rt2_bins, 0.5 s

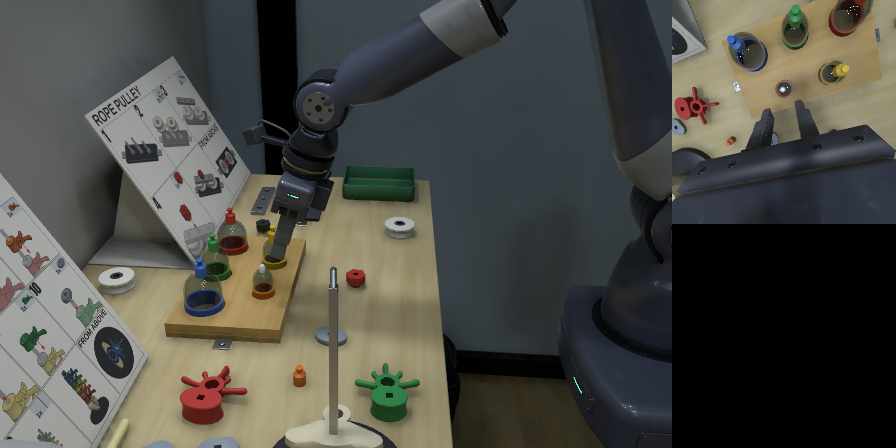R 582 -48 116, 29 -2 -96, -3 -100 1, 33. Base. Camera 424 756 558, 9 -89 -45, -100 -10 0

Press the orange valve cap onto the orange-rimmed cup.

0 103 216 115 126 121 174 179 128 128 128
